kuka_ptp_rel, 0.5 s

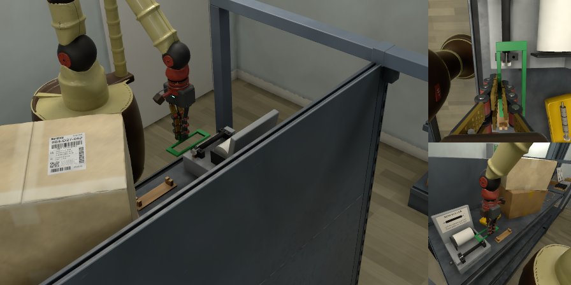R joints -15 -5 35 113 0 37 -78, 426 109 162, 0 -1 -100, 100 7 0, 5. Torso joints 415. Camera 1644 -802 1236, -61 52 -59, 67 74 -5

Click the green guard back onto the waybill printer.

PTP_REL {A1 -11.67, A2 4.23, A3 0.79, A4 -3.49, A5 -0.15, A6 -1.60, A7 12.42}
GRIP(0.0)
